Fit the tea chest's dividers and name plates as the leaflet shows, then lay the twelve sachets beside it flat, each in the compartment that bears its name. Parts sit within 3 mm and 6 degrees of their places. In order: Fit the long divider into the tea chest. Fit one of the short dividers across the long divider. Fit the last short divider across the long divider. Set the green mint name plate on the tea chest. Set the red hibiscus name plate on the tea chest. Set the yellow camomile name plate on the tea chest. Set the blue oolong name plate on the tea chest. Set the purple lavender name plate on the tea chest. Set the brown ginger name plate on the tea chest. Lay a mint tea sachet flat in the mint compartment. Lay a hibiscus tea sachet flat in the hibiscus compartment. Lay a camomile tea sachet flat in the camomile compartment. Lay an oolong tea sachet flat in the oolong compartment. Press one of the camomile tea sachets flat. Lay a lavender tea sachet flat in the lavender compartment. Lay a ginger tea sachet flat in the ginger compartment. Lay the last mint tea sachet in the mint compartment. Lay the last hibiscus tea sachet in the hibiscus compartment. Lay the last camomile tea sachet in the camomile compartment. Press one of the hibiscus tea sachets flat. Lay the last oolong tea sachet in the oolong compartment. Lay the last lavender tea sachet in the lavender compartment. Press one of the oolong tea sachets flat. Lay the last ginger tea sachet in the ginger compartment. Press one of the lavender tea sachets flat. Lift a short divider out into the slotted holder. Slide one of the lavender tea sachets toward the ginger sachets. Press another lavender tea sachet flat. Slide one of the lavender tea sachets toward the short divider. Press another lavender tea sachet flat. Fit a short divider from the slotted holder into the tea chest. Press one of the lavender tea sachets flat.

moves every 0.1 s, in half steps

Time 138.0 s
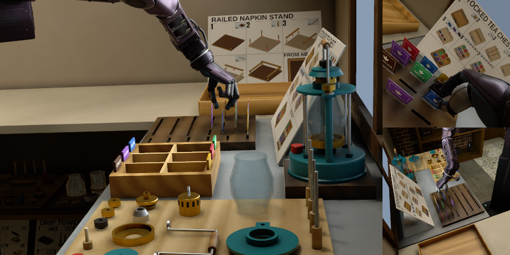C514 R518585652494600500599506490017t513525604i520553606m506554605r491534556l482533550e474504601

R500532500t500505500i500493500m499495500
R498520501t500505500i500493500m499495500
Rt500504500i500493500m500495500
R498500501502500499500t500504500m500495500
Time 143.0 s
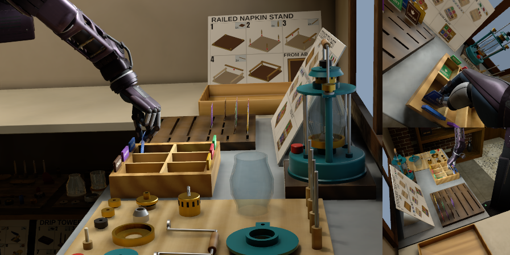C514 R470588597485599498597514479000t513531605i521542605m506544605r492535548l482535544e424502556

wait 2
R500500500
R502500499e503496501
Re507488500
R501502502
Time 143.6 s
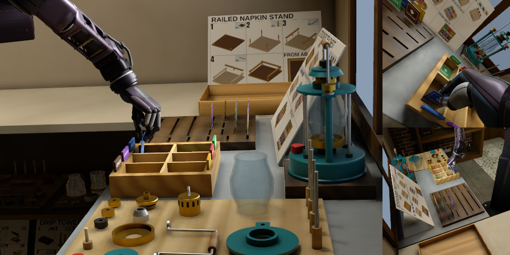C514 R471588596485599498597514479000t513531605i521542605m506544605r492535548l482535544e424501556

hold
Rt502508498i498496499m499497499
Rt501503500i499499500m500499500
Rt500499500i500501500m500501500e506496501
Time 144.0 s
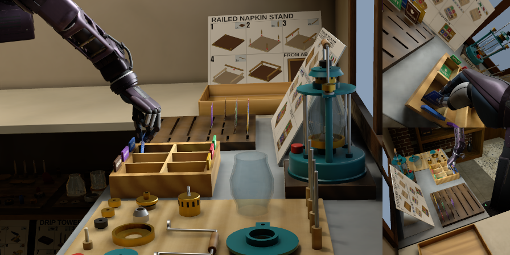C514 R471588596485599498597514479000t513531605i521542605m506544605r492535548l482535544e425500556

Rt500497500i500503501m500503500
Rt500495499i501505500m500505499
Rt500490499i500511499m500511500r500499503l500500502
Rt500494500i499507499m500508500l500500503
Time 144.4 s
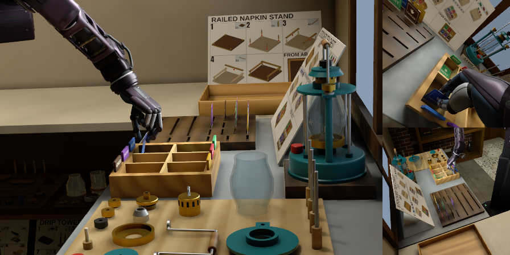C514 R471588596485599498597514479014t513524605i521548606m506552605r492535549l482535544e426500557

Rt500498500i499506498l500499503
Ri499505500r500500502l501498503
Rl501498503
Rr500500502
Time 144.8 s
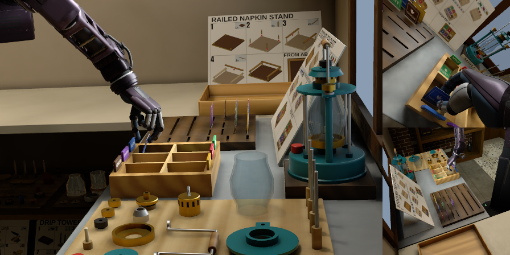C514 R471588596485599498597514479018t513524605i520554606m506555605r492534552l482533548e426500557

R501496502e504492500
R501492502t500502500i500498500r500499503l500500501e503490501
R501486502t500506499i500496499m499497499r500500502
R501480502t500505500i500495500m500495500r500500502l500500501
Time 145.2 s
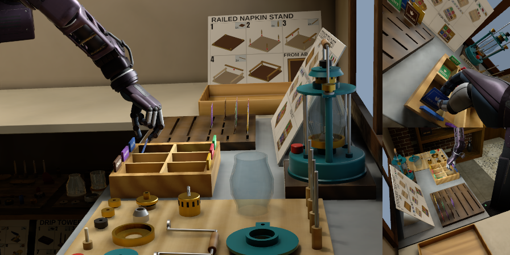C514 R471587596485599498597514479013t513527604i520552605m505553605r492534555l482533550e426498557

R498478501t500504499i500498499m500498499
R500476500t500501500i500498500m500497500
R507478488497500499500t500503499i500498499
R518480472493500500500t500500501i500500501
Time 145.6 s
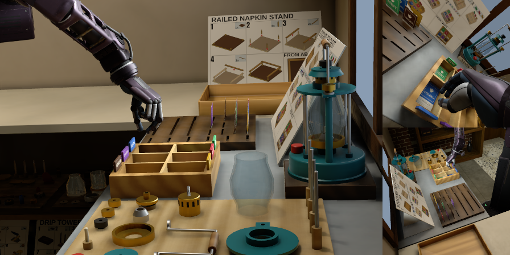C514 R472582594485599497597514479007t513530604i520549605m505550605r492534555l482533550e423497556

R532490446485502503500t500503500i500499500
R542500425479502504500t500498500i500501500m500501500
R549510414476502504500t500499500m500500501
R550514411476500504500
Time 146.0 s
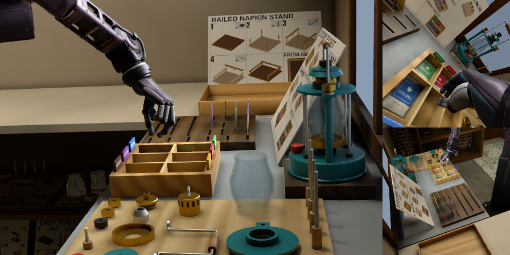C514 R480583580483597484596513476008t513529604i520550605m505550605r492534555l482533550e424495556

R550518411476500504500
R546520413476500504500e529510508
R543522420476500504500
R540526429479500504500
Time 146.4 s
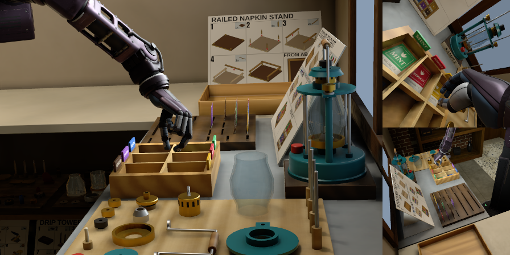C514 R488587563480593470596512474008t513529604i520550605m505550606r492534555l482533550e429497558

R527530454485500503500
R514534477
R503540491
R503546493497500499500
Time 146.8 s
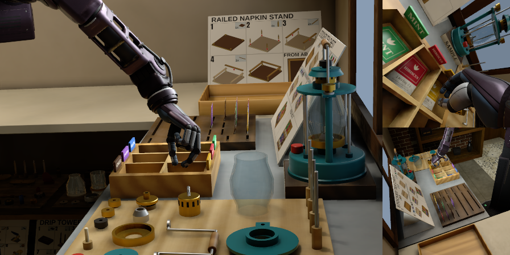C514 R491594558479592466596512474008t513529604i520550605m505550606r492534555l482533550e436499560

R506544494
R505536497497500499500
R502520499
hold
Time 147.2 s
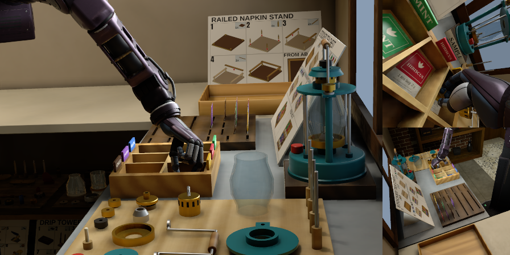C514 R492600556479591465596511473008t513529604i520550605m505550606r492534555l482533550e441502563

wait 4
R498500501
hold
hold
R498498501
hold
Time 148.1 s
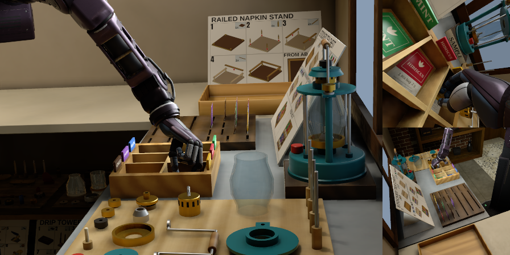C514 R492600556479591465596511473008t513529604i520550605m505550606r492534555l482533550e442502564

hold
R499504503
R499510503498500501500
hold
hold
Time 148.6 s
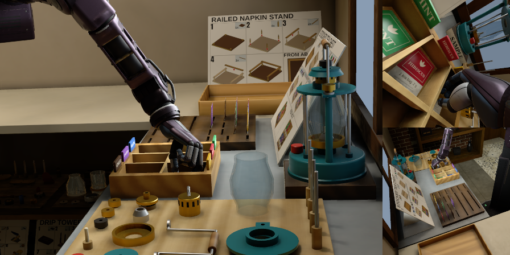C514 R492601556479591464596511473008t513529604i520549605m505550606r492534555l482533550e443502564

R497502502501500502500
Ri500501501
R495502503
Ri501501501
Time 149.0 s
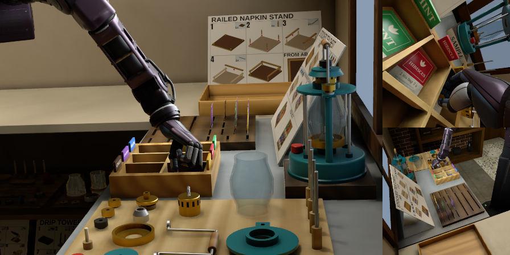C514 R491601556479591465596512473007t513529604i519548605m505550606r492534555l482533550e442502564

R495502503
Ri501503501
hold
R497500502i501503501
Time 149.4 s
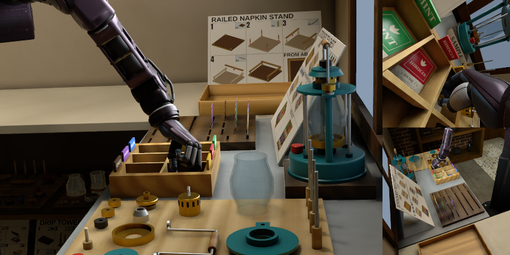C514 R491601557479591464596512473008t513529604i520549605m505550606r492534555l482533550e442502564

R497494502
R498484504i501503501
R499468503
R499454503i500499500
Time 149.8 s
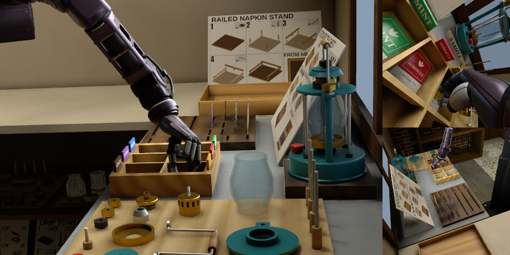C514 R491597557479591464596512473009t513529604i521552606m505550606r492534555l482533550e440501563

R498448501i499498499
R498452501
R498468501
hold
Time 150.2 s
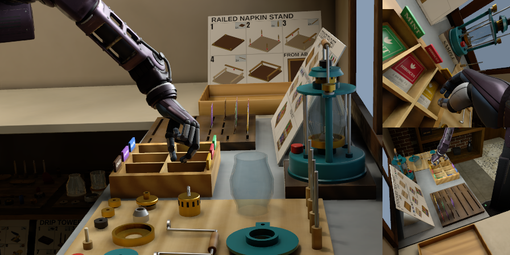C514 R491590557479591465596512473008t513529604i520549605m505550606r492534555l482533550e434498560

hold
hold
Rt500497500i500503500m500503499
hold
hold
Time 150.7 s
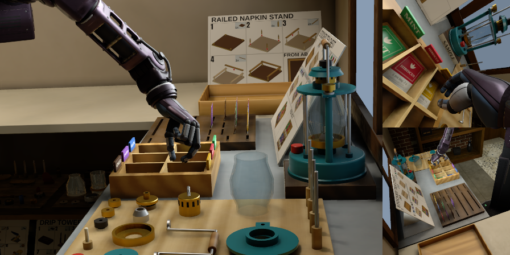C514 R491590557479591465596512473013t513526604i520552605m505552605r492534555l482533550e434498560

Rt500499500m500501500
Rt500498500i500503500m500503500
R499498503t500498500
R502492511
R504484521502500499500
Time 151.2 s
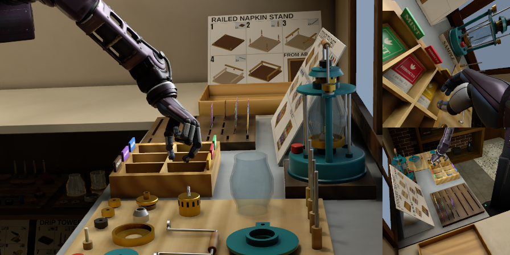C514 R491589557479591465596512474018t512524604i520555605m505555605r492534555l482533550e434498560

R508478545503500498500
R513476575508498497500
R519480600509496496500
R520484613509496496500
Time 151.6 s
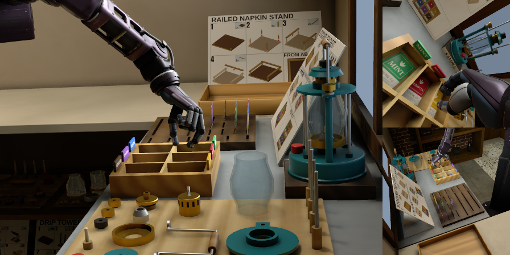C514 R493585571481593469596511476018t512524604i520555605m505555605r492534555l482533550e435498560

R522488619511496495500
R522490619512496497500
R522490619512496497500
R521492617512496497500
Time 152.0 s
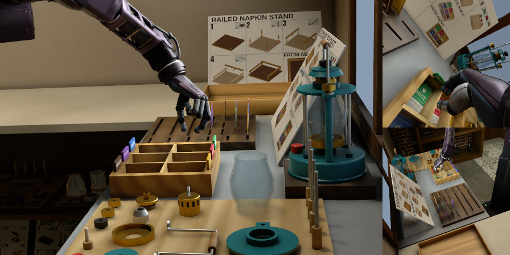C514 R498583594484596475597511479018t512524604i520555605m505555605r492534555l482533550e444501565

R522492619512496497500
R521492617511496495500
R522490619511496495500
R519492618511496495500
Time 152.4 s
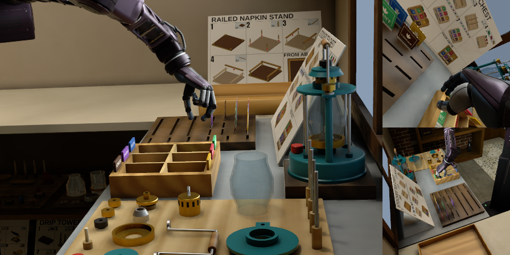C514 R501582613487597481598510482018t512524604i520555605m505555605r492534555l482533550e455504573

R522490619512496497500
R521492617512496497500
R521490617512496497500
R519492618511496495500
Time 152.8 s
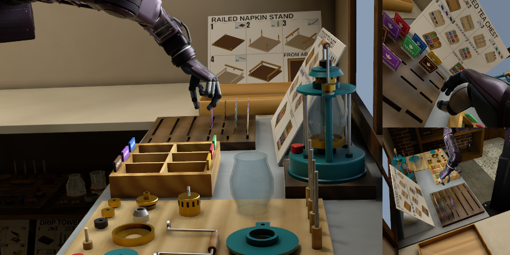C514 R506580639489599490598509485018t512524604i520555605m505555605r492534555l482533550e465508585

R520492616511496495500e546512575
R520494613511496495500e540508574
R520496608511496495500e535512577
R517502603511496495500e529514574
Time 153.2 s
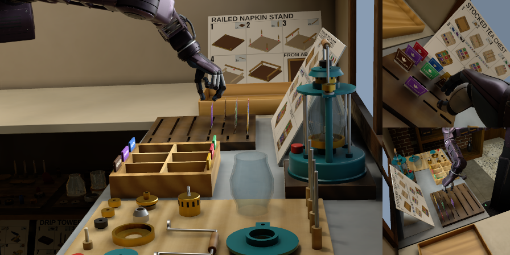C514 R510580660492600496599507488018t512524604i520555605m505555605r492534555l482533550e473510600

R513508587509498496500
R508514564508498497500
R503514538
R501508516
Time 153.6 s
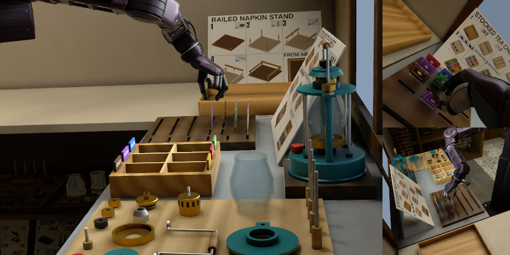C514 R512582671493600500599507490018t512524604i520555605m505555605r492534555l482533550e476513611

R499502506
hold
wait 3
R497498499
R496498498
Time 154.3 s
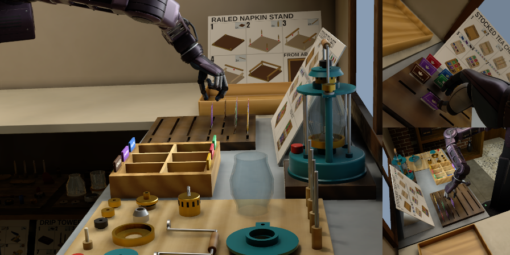C514 R512582671494600500599506490018t512524604i520555605m505555605r492534555l482533550e476514611

hold
hold
hold
R498512501499500498500
R498526501501500497500t500505500i500496500m500496500
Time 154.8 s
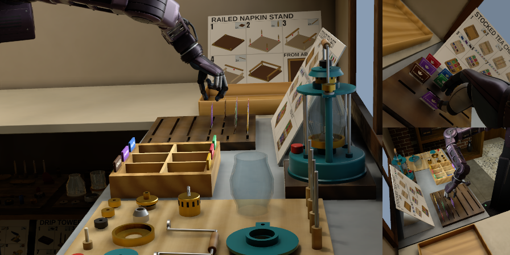C514 R512583671494600500599506490018t512524604i520555605m505555605r492534555l482533550e476514611

R497536502500500496500
R497532502t500505500i500496500m500496500
R497520502501500497500t500505500i500496500m500496500
R498508501t500504500i500496500m500496500
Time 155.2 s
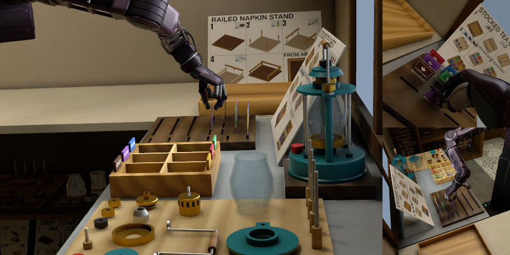C514 R512589671496600500599504490008t513530604i520550605m505550605r492534555l482533550e476517612

Rt500504500i500496500m500496500
Rt500504500i500496500m500496500
Rt500505500i500496500m500496500
R498496501t500500499m500495500
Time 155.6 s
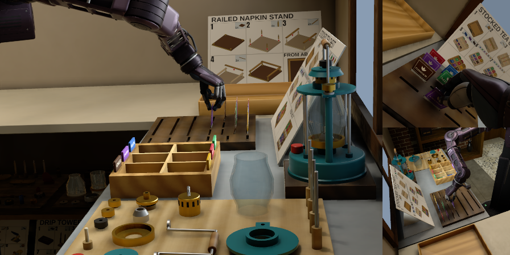C514 R512589671496600501599504490001t513533605i520546606m505546605r492534555l482533550e476517612

R497484502t500505498i500499499m500499499
R497468499t501509496i499497498m500498498r500500498l500500498
R491454489t501510497i499498499
R485448474i499497499m500497498r500500497l501500498
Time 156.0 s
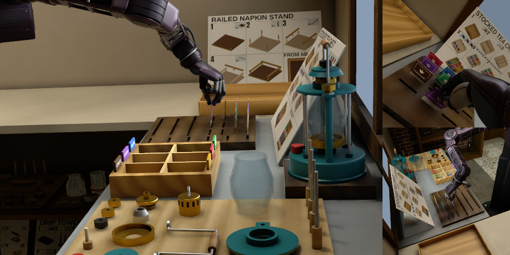C514 R512584671496600501599504490000t513534604i520546605m506546605r492534554l482533549e476515610

R471454445l501500498
R460462419499500503500r500500498e474464415
R451474401r500500498l500500498
R446480394
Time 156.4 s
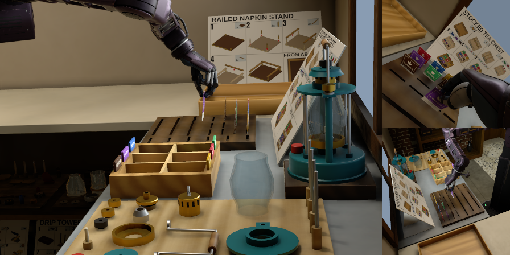C514 R506577657495600501599505490000t513534604i520546605m506546605r492534552l483533547e471509596

R446486394499502503500r500500498l500500498
R446490394500502504500
R449492395
R449492395499500503500t501507498r499501499l500501499
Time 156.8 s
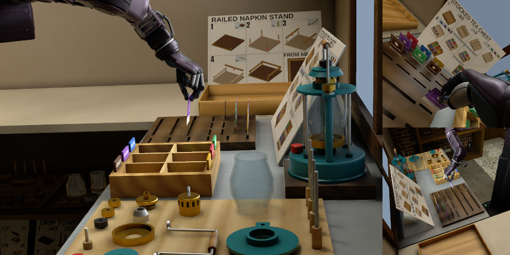C514 R496575637494600501599506489000t513534604i520546605m506546605r492534550l482533545e459505577

R448492393499500503500
R446492394
R446492394500500504500
R449490395r500501499l500501500e386464441
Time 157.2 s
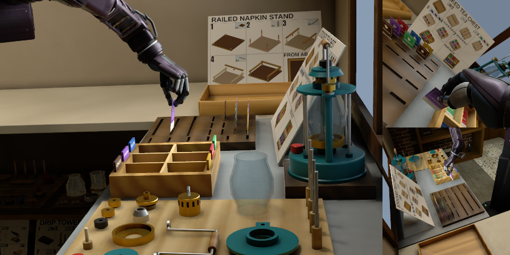C514 R486574617492600501599508489000t513534604i520546605m506546605r491535549l482534544e441498563

R448490393500502504500e384458453
R449492395499502503500e386458464
R451494398498500504500e396452475
R453498402498500504500
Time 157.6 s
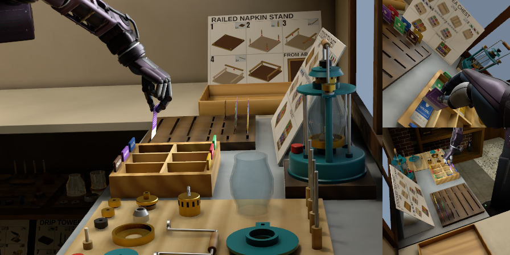C514 R477572596490600501599510489000t513534604i520546605m506546605r491535548l482534544e419491555

R455506408
R459514417
R470524439
R482528461501500502500
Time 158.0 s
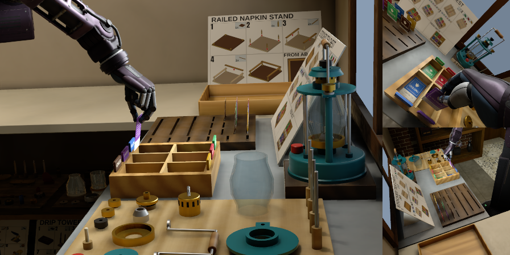C514 R469574580489599501599511488000t513534604i520546605m506546605r491535548l482534544e407485554

R492522484
R498510497
hold
hold
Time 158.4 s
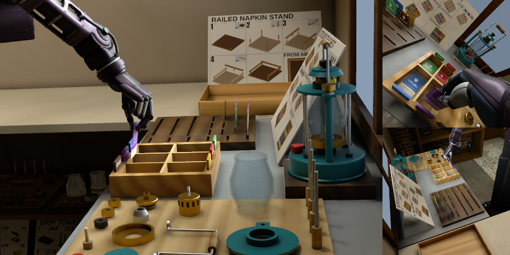C514 R468577578488599502599512489000t513534604i520546605m506546605r491535548l482534544e407485554

hold
hold
R503500505
hold
hold
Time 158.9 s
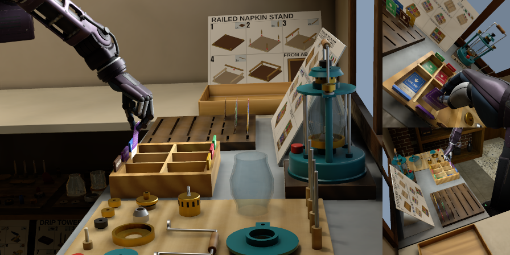C514 R468577578488599502599512489000t513534604i520546605m506546605r491535548l482534544e407485554

hold
R498498504502500499500
R497498502502500496500
R497510502
R498524501
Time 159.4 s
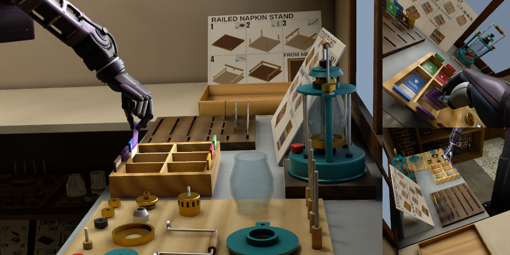C514 R468577578490599503599510489000t513534604i520546605m506546605r491535548l482534544e406486554

R502538503
R502544503
R499542503
R498534504
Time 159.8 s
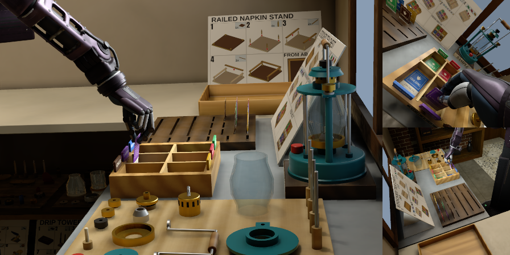C514 R468585578490599503599510489000t513534604i520546605m506546605r491535548l482534544e408492553

R498520504
R499508503
hold
hold
R499502503500502500500
